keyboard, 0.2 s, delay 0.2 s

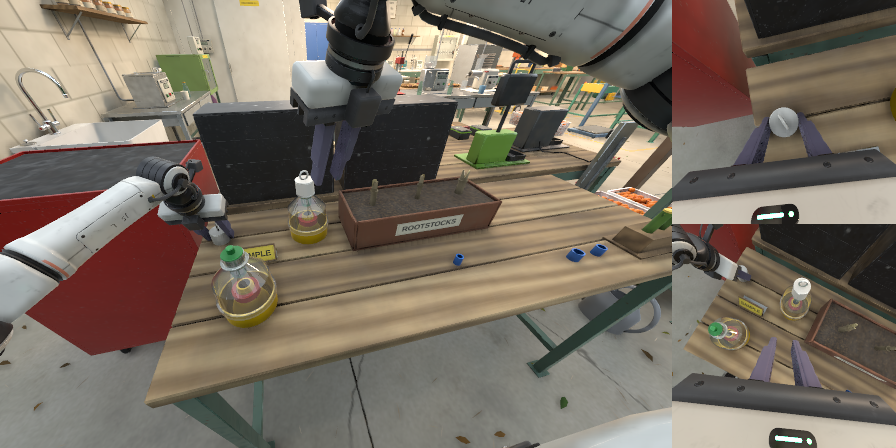R -16 170 361, -21 92 33, 84 0 54, 28. L -333 417 488, -7 90 43, 99 0 16, 50. Camera 439, 0 61 79, 100 0 0

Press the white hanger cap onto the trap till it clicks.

L> d1 r9 s1 x12
